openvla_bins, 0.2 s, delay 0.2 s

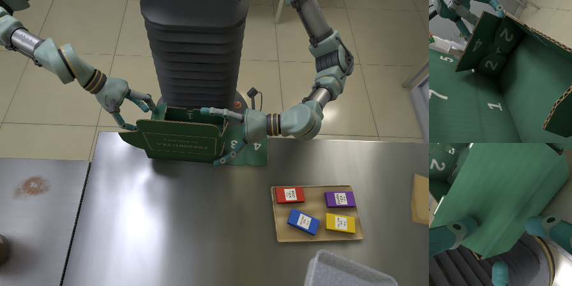R -195 -80 831, 64 45 62, -77 30 57, 55, tips 0 -35 146, 31 18 146, -31 18 146. L -3 -40 809, -96 5 27, 20 -55 81, 142, tips 0 92 140, 77 -44 142, -82 -48 139. Base. Camera 789, 2 -45 -89

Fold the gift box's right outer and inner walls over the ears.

130 131 137 127 105 144 103 128 128 128 128 128 128 128 128 128 128 128 128 128 128 128 255 128 128 129 128 128 128 127 127 128 128 128 128
